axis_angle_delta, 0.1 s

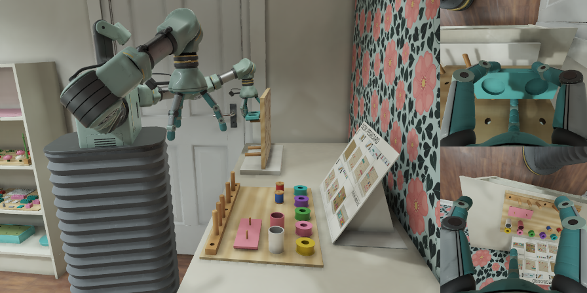R 304 -409 351, 0 0 -100, 57 82 0, 142, tips 0 -82 147, 71 41 147, -71 41 147. L 615 467 216, 5 -2 -100, -22 98 -3, 73, tips 0 43 146, 33 -14 145, -48 -26 147. Base. Camera 305 -1263 530, 8 96 -26, 99 -10 -5

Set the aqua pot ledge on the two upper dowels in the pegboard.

right position: 0.0 0.0 0.0; rotation: 0.94 0.34 0.04 0.1; thumb: 0.0 0.0 0.0; index: 0.0 0.0 0.0
left position: 0.1 0.0 -0.4; gripper: 5.8; thumb: 0.0 -0.7 -0.1; index: -1.3 -0.2 -0.2; middle: 2.3 1.4 -0.3
base: 0.0 0.0 0.0
